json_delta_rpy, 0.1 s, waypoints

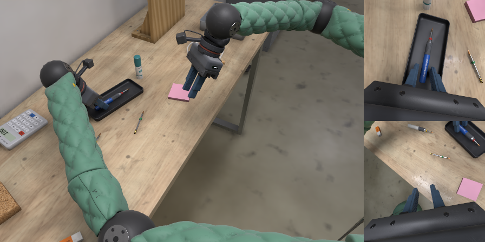R 720 62 158, 16 44 -89, 86 -51 -10, 30. L 1007 175 21, -5 -50 -86, -100 10 0, 29. Camera 338 586 735, 42 -53 -74, -79 -62 0

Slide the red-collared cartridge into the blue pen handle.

{"right": {"position": {"x": 0.9, "y": 0.5, "z": 0.0}, "rotation": {"roll": 0.6, "pitch": 0.6, "yaw": 0.2}}, "left": {"position": {"x": 0.0, "y": 0.3, "z": 4.0}, "rotation": {"roll": -0.3, "pitch": -0.6, "yaw": -0.6}}}
